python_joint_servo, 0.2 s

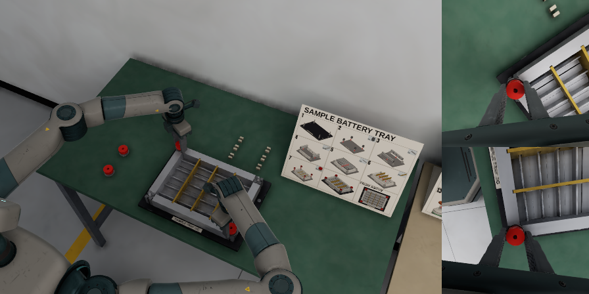R joints 91 66 -99 118 -93 83 159, 509 -379 87, 0 0 -100, 95 -30 0, 39. L joints 89 -3 -98 47 -85 84 -157, 742 -53 87, 0 0 -100, -46 -89 0, 35. Torso joints 675. Base. Camera -57 -667 1455, 51 28 -81, 44 -90 -3
right.servo_j([1.595, 1.159, -1.721, 2.061, -1.628, 1.451, 2.782])
right.gripper.move(0.039)
left.servo_j([1.562, -0.055, -1.708, 0.818, -1.485, 1.462, -2.746])
left.gripper.move(0.035)
torso.move(0.675)
base.move(0.000, 0.000, 0.000)

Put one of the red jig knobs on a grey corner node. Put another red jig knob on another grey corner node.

right.servo_j([1.593, 1.160, -1.713, 2.059, -1.624, 1.456, 2.264])
right.gripper.move(0.052)
left.servo_j([1.567, -0.052, -1.716, 0.822, -1.476, 1.456, -2.240])
left.gripper.move(0.050)
torso.move(0.674)
